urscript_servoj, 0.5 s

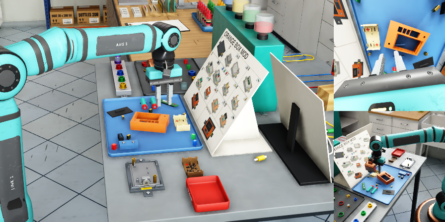R joints -36 -2 100 0 82 -66, 526 336 78, 0 -1 -100, -98 -21 0, 27. Camera 354 -1066 756, 11 89 -45, 99 -12 1
servoj([-0.6282, -0.0379, 1.7501, -0.0063, 1.4308, -1.1512])
rq_move(193)

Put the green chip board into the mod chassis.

servoj([-0.7375, 0.1199, 1.5775, 0.0026, 1.4389, -1.5719])
